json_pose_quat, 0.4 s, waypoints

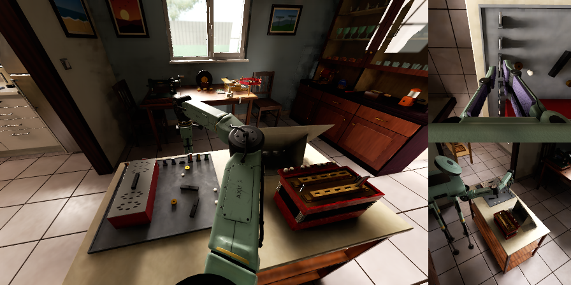R 857 45 105, 0 0 -100, -100 -7 0, 14. Base. Camera 243 -11 571, 81 -11 -58, -13 -99 0
{"arm": {"position": [0.857, 0.045, 0.105], "rotation": [0.000, 0.731, -0.682, 0.001], "gripper": 0.014}, "base": [0.000, 0.000, 0.000]}

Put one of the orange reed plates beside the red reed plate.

{"arm": {"position": [0.857, 0.044, 0.066], "rotation": [0.001, 0.728, -0.685, 0.000]}}
